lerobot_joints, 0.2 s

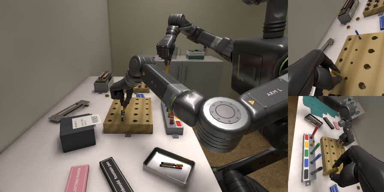R joints 130 67 -96 122 111 -65 2, 411 -185 240, 0 0 -100, 57 82 0, 2, tips 15 34 124, 16 57 126, 7 45 63, -10 43 56, -22 42 51. L joints 82 23 -66 86 61 -64 16, 614 6 99, 8 -6 -100, -74 66 -10, 0, tips 15 -37 124, 16 -54 126, 6 -44 68, -9 -40 60, -21 -40 55. Torso joints 181. Base. Camera 522 641 402, 1 -92 -39, -100 -1 1
{"right_j1.pos": 129.8, "right_j2.pos": 66.7, "right_j3.pos": -95.8, "right_j4.pos": 122.0, "right_j5.pos": 110.9, "right_j6.pos": -64.9, "right_j7.pos": 1.7, "right_grip.pos": 3, "right_thumb_x.pos": 15.2, "right_thumb_y.pos": 33.6, "right_thumb_z.pos": 124.3, "right_index_x.pos": 16.1, "right_index_y.pos": 57.3, "right_index_z.pos": 125.8, "right_middle_x.pos": 6.5, "right_middle_y.pos": 44.7, "right_middle_z.pos": 62.8, "right_ring_x.pos": -10.5, "right_ring_y.pos": 42.9, "right_ring_z.pos": 56.0, "right_little_x.pos": -22.1, "right_little_y.pos": 41.9, "right_little_z.pos": 51.2, "left_j1.pos": 82.3, "left_j2.pos": 23.1, "left_j3.pos": -65.6, "left_j4.pos": 86.0, "left_j5.pos": 60.6, "left_j6.pos": -64.5, "left_j7.pos": 16.5, "left_grip.pos": 0, "left_thumb_x.pos": 14.7, "left_thumb_y.pos": -36.9, "left_thumb_z.pos": 123.9, "left_index_x.pos": 16.3, "left_index_y.pos": -53.7, "left_index_z.pos": 125.9, "left_middle_x.pos": 6.2, "left_middle_y.pos": -44.0, "left_middle_z.pos": 67.7, "left_ring_x.pos": -9.4, "left_ring_y.pos": -40.1, "left_ring_z.pos": 60.1, "left_little_x.pos": -20.6, "left_little_y.pos": -39.8, "left_little_z.pos": 54.7, "t1.pos": 181.0, "forward.pos": 0.0, "left.pos": 0.0, "turn_left.pos": 0.0}

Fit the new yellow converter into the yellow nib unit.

{"right_j1.pos": 129.9, "right_j2.pos": 66.7, "right_j3.pos": -95.7, "right_j4.pos": 122.0, "right_j5.pos": 110.9, "right_j6.pos": -65.0, "right_j7.pos": 1.7, "right_grip.pos": 0, "right_thumb_x.pos": 16.0, "right_thumb_y.pos": 45.0, "right_thumb_z.pos": 121.3, "right_index_x.pos": 17.7, "right_index_y.pos": 46.0, "right_index_z.pos": 121.8, "right_middle_x.pos": 6.5, "right_middle_y.pos": 44.8, "right_middle_z.pos": 62.8, "right_ring_x.pos": -10.7, "right_ring_y.pos": 43.0, "right_ring_z.pos": 55.8, "right_little_x.pos": -21.4, "right_little_y.pos": 41.1, "right_little_z.pos": 50.9, "left_j1.pos": 86.4, "left_j2.pos": 23.6, "left_j3.pos": -65.2, "left_j4.pos": 87.9, "left_j5.pos": 63.4, "left_j6.pos": -67.9, "left_j7.pos": 18.3, "left_grip.pos": 0, "left_thumb_x.pos": 15.8, "left_thumb_y.pos": -48.0, "left_thumb_z.pos": 119.9, "left_index_x.pos": 18.1, "left_index_y.pos": -42.7, "left_index_z.pos": 121.2, "left_middle_x.pos": 6.2, "left_middle_y.pos": -44.0, "left_middle_z.pos": 65.6, "left_ring_x.pos": -10.4, "left_ring_y.pos": -41.1, "left_ring_z.pos": 57.1, "left_little_x.pos": -20.5, "left_little_y.pos": -39.8, "left_little_z.pos": 53.1, "t1.pos": 180.6, "forward.pos": 0.0, "left.pos": -0.1, "turn_left.pos": 0.0}
